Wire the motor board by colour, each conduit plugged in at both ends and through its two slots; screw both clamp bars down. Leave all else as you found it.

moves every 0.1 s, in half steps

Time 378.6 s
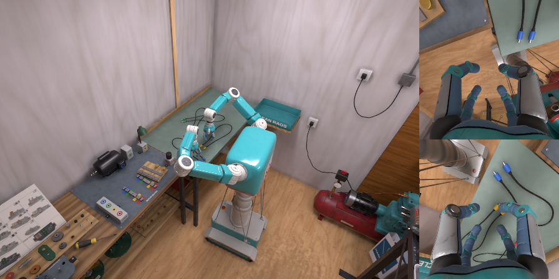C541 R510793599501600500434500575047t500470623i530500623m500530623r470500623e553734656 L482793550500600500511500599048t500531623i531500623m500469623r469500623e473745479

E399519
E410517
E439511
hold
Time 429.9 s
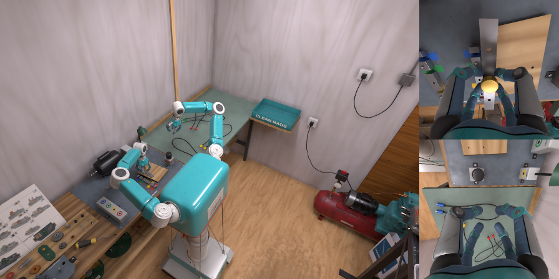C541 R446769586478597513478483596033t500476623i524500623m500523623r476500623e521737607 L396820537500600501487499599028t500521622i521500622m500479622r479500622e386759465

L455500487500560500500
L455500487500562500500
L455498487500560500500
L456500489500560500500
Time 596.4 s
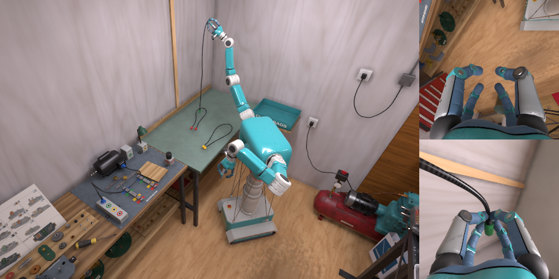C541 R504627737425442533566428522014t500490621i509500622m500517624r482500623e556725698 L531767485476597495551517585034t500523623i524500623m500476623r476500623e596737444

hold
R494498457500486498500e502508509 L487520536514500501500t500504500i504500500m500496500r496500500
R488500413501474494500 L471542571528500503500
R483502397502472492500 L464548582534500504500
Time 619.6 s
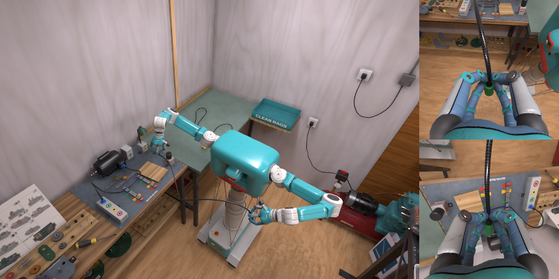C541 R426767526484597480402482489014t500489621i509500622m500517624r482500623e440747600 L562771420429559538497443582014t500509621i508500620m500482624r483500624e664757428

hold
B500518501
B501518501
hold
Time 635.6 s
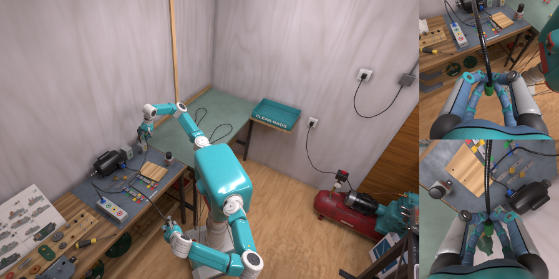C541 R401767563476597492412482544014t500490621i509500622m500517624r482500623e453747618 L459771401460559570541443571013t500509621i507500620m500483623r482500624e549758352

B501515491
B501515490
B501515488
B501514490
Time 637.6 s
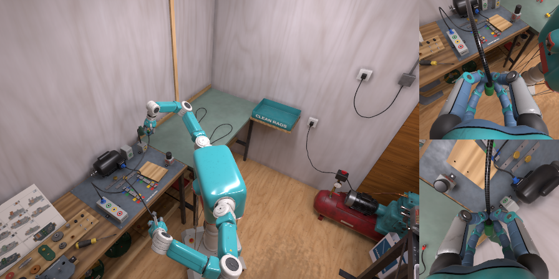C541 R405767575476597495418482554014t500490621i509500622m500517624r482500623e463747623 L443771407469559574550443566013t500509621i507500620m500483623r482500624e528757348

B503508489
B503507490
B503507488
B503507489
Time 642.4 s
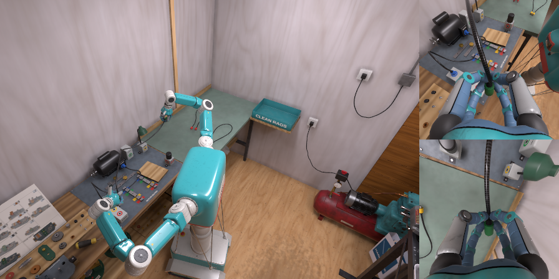C541 R428767615476597506451482585014t500490621i510500622m500517624r482500623e502748632 L386771448506559580574443536013t500510621i507500619m500483623r482500624e435758357

B504483490
R504496501 L502498501 B504482491
B503482493
B503481493
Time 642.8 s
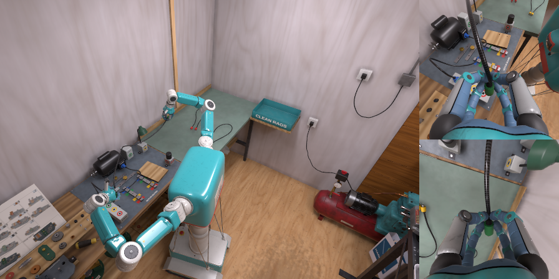C541 R431767619476597507455482587014t500490621i510500622m500517624r482500623e506748632 L381771454510559580576443533013t500510621i507500619m500483623r482500624e425758361

B503480491
B502480494
B502479496
B502479493
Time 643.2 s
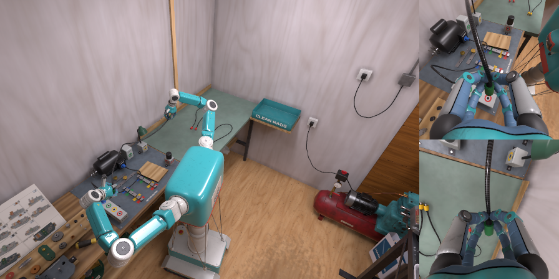C541 R435767622477597509460482590014t500490621i510500622m500517624r482500623e510748631 L376771461514559579577443528013t500510621i507500619m500483623r482500624e416758365

B501478496
R500498500 L502496499 B501477496
B500477494
B500476497
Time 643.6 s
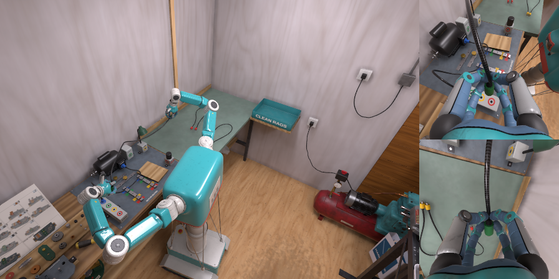C541 R436767624477597509462482591014t500490621i510500622m500517624r482500623e513748631 L374771464516559579578443526013t500510621i507500619m500483623r482500624e409758368

B500476496
B499476498
B498475499
B498475496
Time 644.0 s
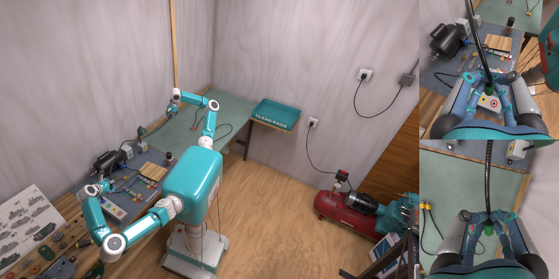C541 R437767626477597510464482592014t500490621i510500622m500517624r482500623e513748631 L371771467518559579579443525013t500510621i507500619m500483623r482500624e406758370

B498475495
B497475497
B497475498
B496475497
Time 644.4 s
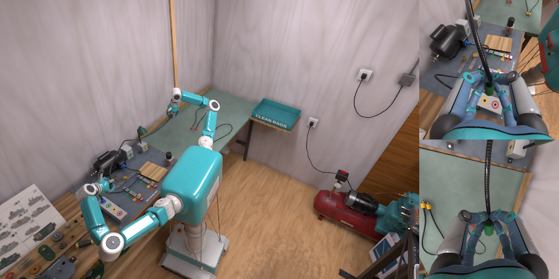C541 R438767626477597510465482592014t500490621i510500622m500517624r482500623e514748631 L371771468519559578579443524013t500510621i507500619m500483623r482500624e403758371

hold
hold
hold
hold
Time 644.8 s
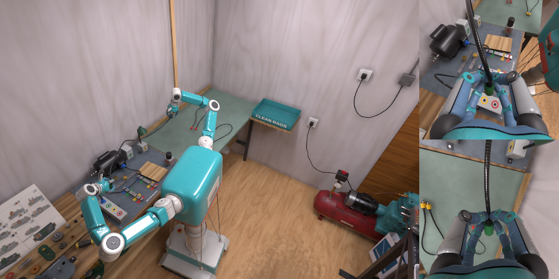C541 R438767626477597510465482592014t500490621i510500622m500517624r482500623e514748631 L371771468518559578579443524013t500510621i507500619m500483623r482500624e404758371

hold
hold
hold
hold
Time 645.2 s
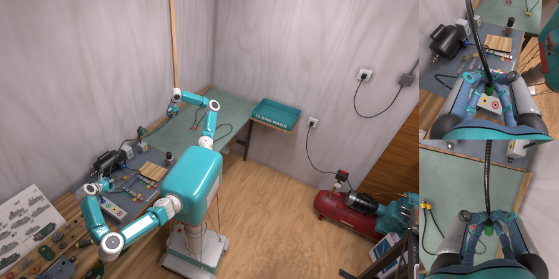C541 R438767626477597510465482592014t500490621i510500622m500517624r482500623e514748631 L371771468519559578579443524013t500510621i507500619m500483623r482500624e403758371

hold
hold
B499500500
B497500499
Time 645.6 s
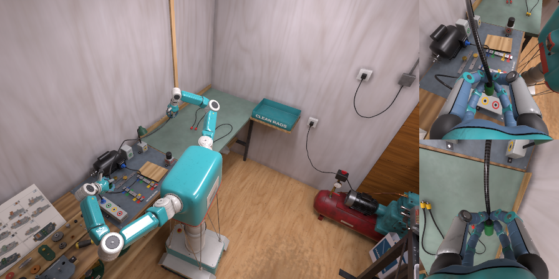C541 R437767627477597510465482592014t500490621i510500622m500517624r482500623e514748631 L370771468518559578579443524013t500510621i507500619m500483623r482500624e403758371

B492500497
B489500494
B489500493
B490500491
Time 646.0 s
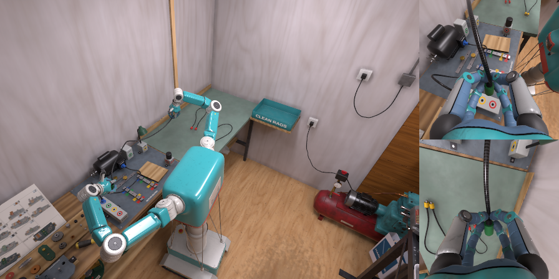C541 R442767625477597510465482592014t500490621i510500622m500517624r482500623e517748630 L374771467519559578579443524013t500510621i507500619m500483623r482500624e406758370

B493500491
B496500493
hold
hold
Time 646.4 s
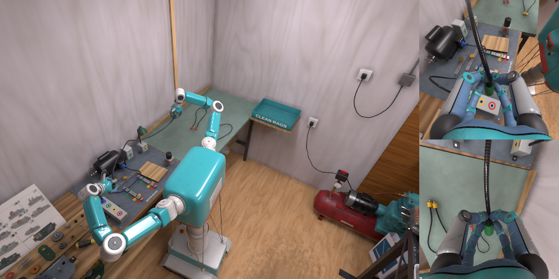C541 R445767625477597510467482593014t500490621i510500622m500517624r482500623e521748628 L375771468520559578579443523013t500510621i507500619m500483623r482500624e406758370

hold
hold
hold
hold
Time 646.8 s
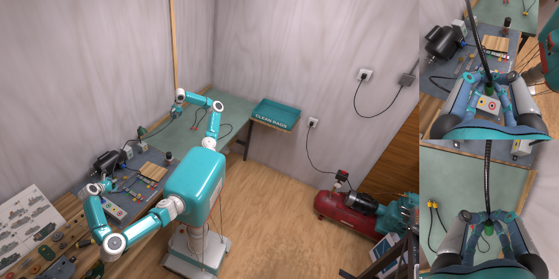C541 R445767625477597510467482593014t500490621i510500622m500517624r482500623e521748628 L375771468520559578579443523013t500510621i507500619m500483623r482500624e405758370

hold
hold
hold
R514512492504506498500 L475518498512498497500
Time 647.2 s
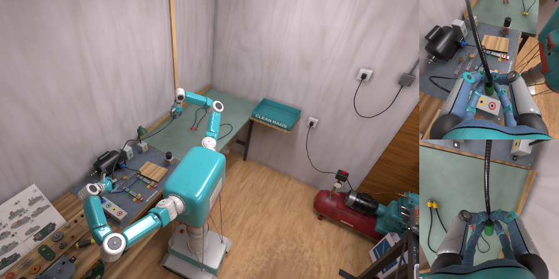C541 R445767625477597511467482593014t500490621i510500622m500517624r482500623e521748628 L374771468520558579579443522013t500510621i507500619m500483623r482500624e405758370

R526528484507510497500 L447538499523496497500
R529534483506512495500 L437546497526494495500
R530534484506512495500 L440546498528494494500
R530534484508512494500 L443546499529496496500
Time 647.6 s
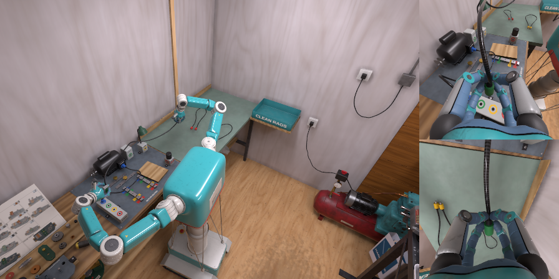C541 R451774622482597517474478594014t500490621i510500622m500517624r482500623e527748627 L362780468519543588576437514013t500510621i507500619m500483623r482500624e403765371

R531532482508512494500 L449550499527496497500
R529532483506512495500 L467560499526494495500
R530534484506512495500 L488568499522496495500
R530534484506512495500 L499570498514498498500
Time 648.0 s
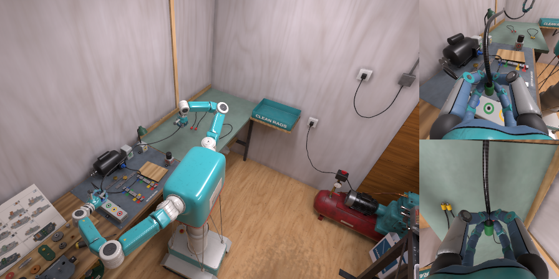C541 R458783618488596526483473595014t500490621i510500622m500517624r482500623e531749626 L354795468518524596573432503013t500510621i507500619m500483623r482500624e400777371

R528530483506510495500 L502566499508498499500e500534500
R517518490505506498500 L502540499
L502514499
hold
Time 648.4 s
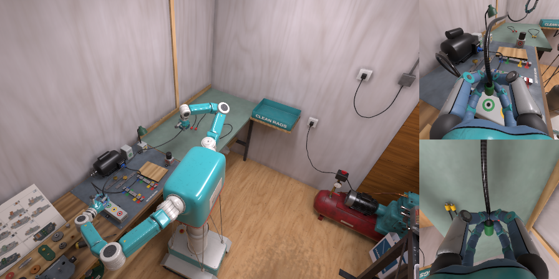C541 R461787616491595529486470594014t500490621i510500622m500517624r482500623e533749626 L354803468517521596573432502013t500510621i507500619m500483623r482500624e400782371

hold
hold
hold
hold
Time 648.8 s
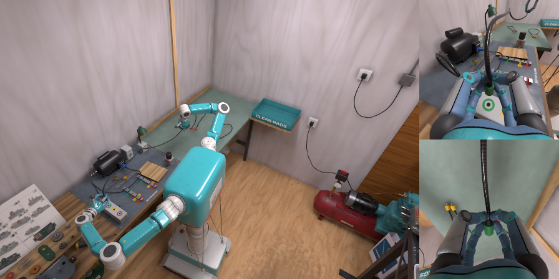C541 R461787616491595529486470594014t500490621i510500622m500517624r482500623e533749626 L354803468517521596573432502013t500510621i507500619m500483623r482500624e400782371

hold
hold
hold
hold
L498518501496500500500
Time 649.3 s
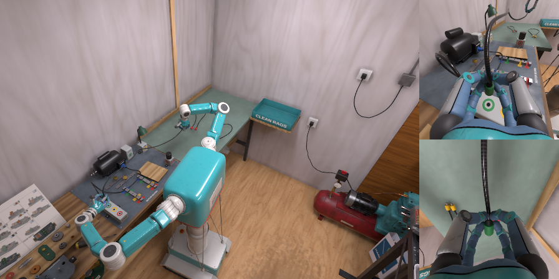C541 R461787616491595529486470594014t500490621i510500622m500517624r482500623e533749626 L354803468517522596573432502013t500510621i507500619m500483623r482500624e400781371

L496538502490500498500
L496540502490500498500
R502498499 L498532501
L500526500497500499500
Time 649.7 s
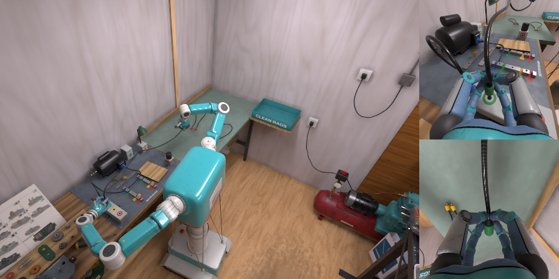C541 R461787616491595529486470594014t500490621i510500622m500517624r482500623e533749626 L353812469517527595572431506013t500510621i507500619m500483623r482500624e399784373

L502522499
L502512499
L500504500
hold
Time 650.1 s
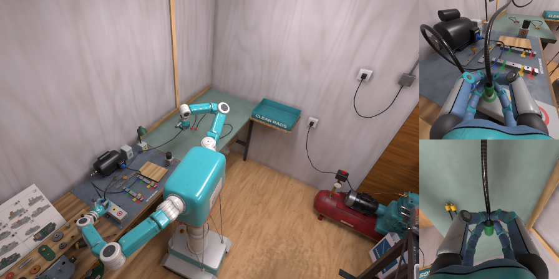C541 R461787616491595529486470594014t500490621i510500622m500517624r482500623e533749626 L353815469517528594572431507013t500510621i507500619m500483623r482500624e398786373

hold
hold
L502500499
L502504499
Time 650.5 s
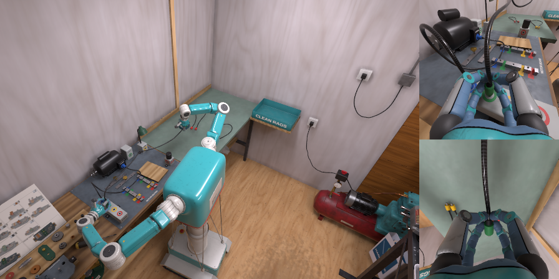C541 R461787616491595529486470594014t500490621i510500622m500517624r482500623e533749626 L353816469517528594572431507013t500510621i507500619m500483623r482500624e398786373

L502508499
L502508499
L502508499
L502510499
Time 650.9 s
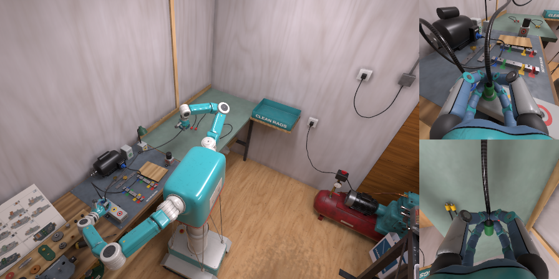C541 R461787616491595529486470594014t500490621i510500622m500517624r482500623e533749626 L353817469517528595572431507013t500510621i507500619m500483623r482500624e398787374

L499512498
L499512498
L499514498
L499518498
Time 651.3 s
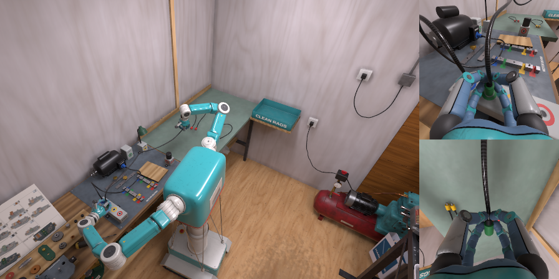C541 R461787616491595529486470594014t500490621i510500622m500517624r482500623e533749626 L353819469518527595572431506013t500510621i507500619m500483623r482500624e398788374

L499518498
hold
L499512498
hold
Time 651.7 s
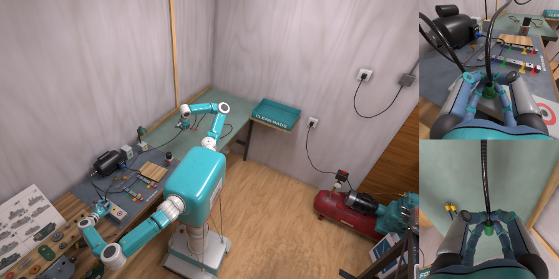C541 R461787616491595529486470594014t500490621i510500622m500517624r482500623e533749626 L353819469518527595572431506013t500510621i507500619m500483623r482500624e398789374

hold
L499510498
L499508498m500535475r537500473
Lt500488491i485500489m500527483r529500481
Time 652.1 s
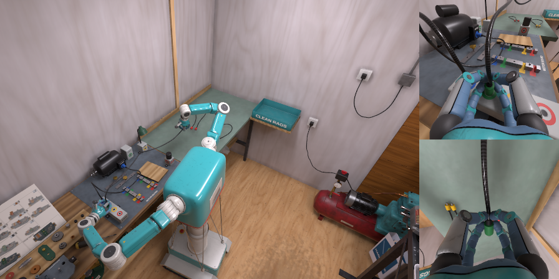C541 R461787616491595529486470594014t500490621i510500622m500517624r482500623e533749626 L353819469518527595572431506013t500510621i507500619m500483623r482500624e398789374

Lt500502498i502500499m500509494r510500493
Lt500513502i515500504m500495500r496500499
L499506498t500514502i518500505m500493500r494500499
Lt500514503i519500505m500492501r494500500
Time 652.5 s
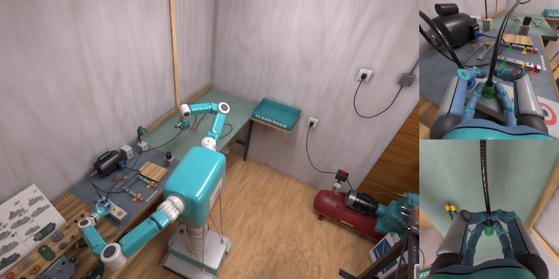C541 R461787616491595529486470594014t500490621i510500622m500517624r482500623e533749626 L353820469517528594572431507029t500521623i519500622m500479623r478500623e398789374

Lt500506501i509500502m500494500r495500500
Lt500501500i502500500m500498500
Lr499500500
Lm500499500r501500500
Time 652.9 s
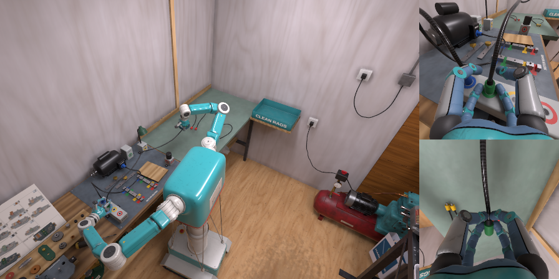C541 R461787616491595529486470594014t500490621i510500622m500517624r482500623e533749626 L353820469517528595572431507035t500524623i525500623m500476623r474500623e398789374

Lt500499500r502500500
hold
hold
Lm500499501
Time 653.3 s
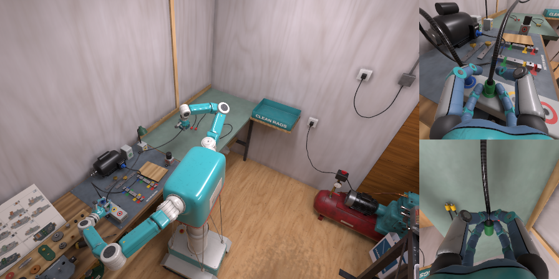C541 R461787616491595529486470594014t500490621i510500622m500517624r482500623e533749626 L353820469517528595572431507034t500524623i524500623m500476623r476500623e398789374

R503492501 L500494491
R505484506 L497484473
R509478511 L494470461
R512476512 L494460461m500501500e510466487
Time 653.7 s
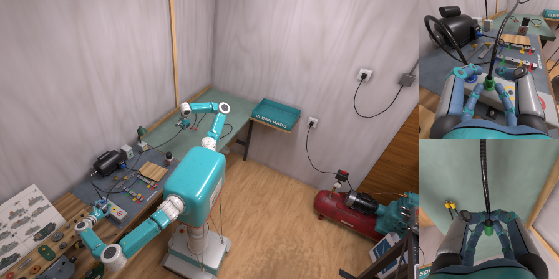C541 R462784618491595529486470594014t500490621i510500622m500517624r482500623e534749625 L352817464517528595572431507035t500524623i524500623m500475624r476500623e400787372

R509476511 L495436469494502505500
R508476512 L496404480483504510500
R509476511 L502384495472508515500
R510476513 L510382509464510518500
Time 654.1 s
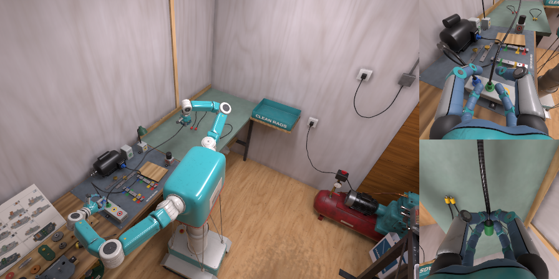C541 R464779621491595529486470594014t500490621i510500622m500517624r482500623e536748625 L351796460518544588578439514034t500524623i524500623m500476624r476500623e401773371

R509478511 L522390525462510519500
R509480509 L537400545462512519500
R507480510 L548414559462514517500
R506482508 L553426570462514517500
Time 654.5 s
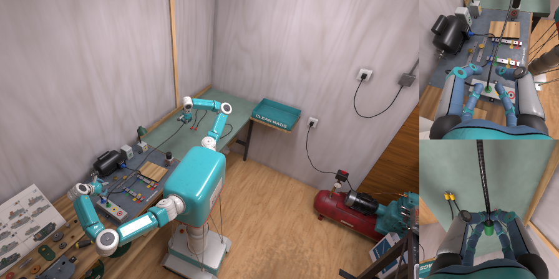C541 R465775623491595529486470594014t500490621i510500622m500517624r482500623e537748624 L360776470518570570587456521034t500524623i524500623m500476624r476500623e396762378

R506484508 L555446580463516514500
R505486506 L560468590463516514500
R504488505 L561488598462518513500e453460611
R504490505 L563500603462518513500
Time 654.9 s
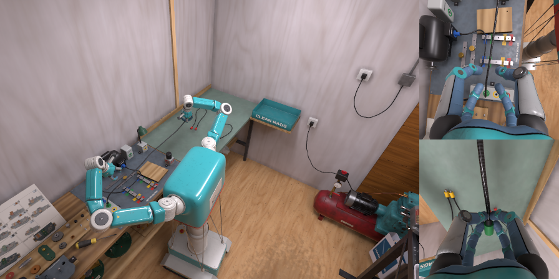C541 R466773624491595529486470594014t500490621i510500622m500517624r482500623e537748624 L373772489517588543594472520034t500524623i524500623m500476624r476500623e384754399

R504492505 L562506604465516511500
L562508606469516509500
L563512603477512508500
L563512603486508504500
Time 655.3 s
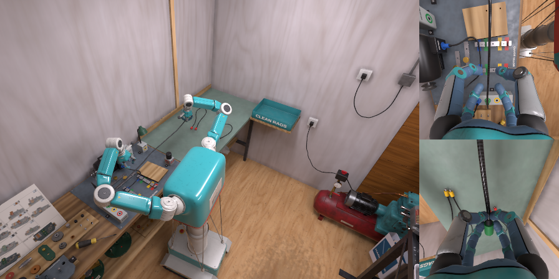C541 R466772625491595529486470594014t500490621i510500622m500517624r482500623e537749624 L387775512514596522597482515034t500524623i524500623m500476624r476500623e380747429

L564514600495504502500e512486602
R502496499 L564518599e518490595
L563524597e521500591
L561532593e525506590
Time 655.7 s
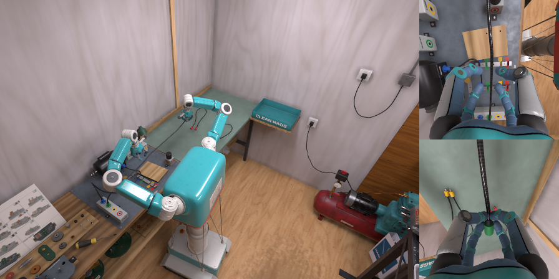C541 R467772625491595529486470594014t500490621i510500622m500517624r482500623e537749624 L399779531514597520598483514034t500524623i524500623m500476624r476500623e384746451

L549526570
L525512532
L507500506
hold
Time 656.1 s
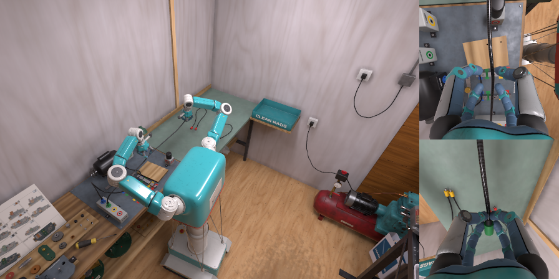C541 R466772625491595529486470594014t500490621i510500622m500517624r482500623e537749624 L405783541514597520598483514034t500524623i524500623m500476624r476500623e387746460

hold
hold
hold
hold
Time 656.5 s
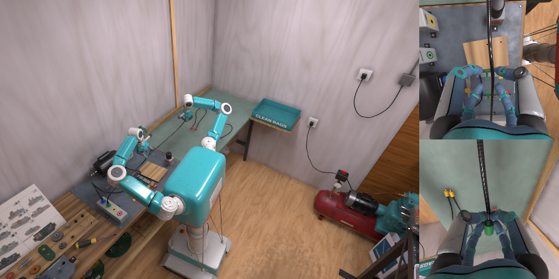C541 R466772625491595529486470594014t500490621i510500622m500517624r482500623e537749624 L405783541514597521598483514034t500524623i524500623m500476624r476500623e387747460

hold
L510496502493492503500
L515496504487486506500
L515502504491488504500
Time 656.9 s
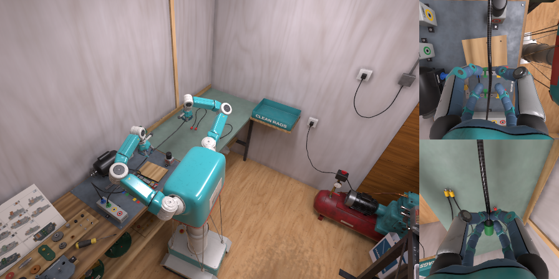C541 R466772625491595529486470594014t500490621i510500622m500517624r482500623e537749624 L406783541511598517597486520034t500524623i524500623m500476624r476500623e389745463

L509512500495494502500
L502516499
L502516499
L503510501
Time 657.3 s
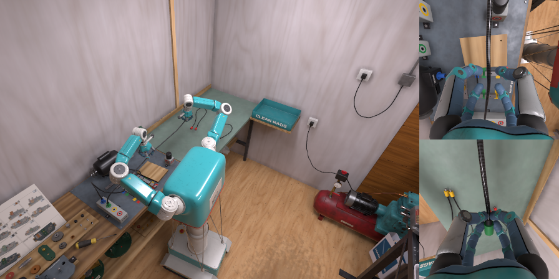C541 R466772625491595529486470594014t500490621i510500622m500517624r482500623e537749624 L407787542510598514596487523034t500524623i524500623m500476624r476500623e389746464

L502504499
hold
hold
hold
